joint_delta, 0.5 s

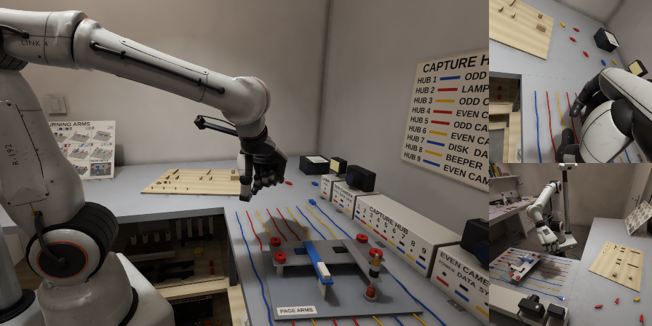R joints 34 -18 126 17 65 -85, 439 -115 112, -6 3 -100, 95 31 -4, 11, tips 24 44 155, 25 90 157, 9 61 105, -14 57 94, -31 55 84. Torso joints 333. Base. Camera -17 -500 380, 71 65 -27, 67 -74 0

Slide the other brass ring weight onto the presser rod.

R281426575470364763501t500500500i500500500m500500500l501500500 B500500500
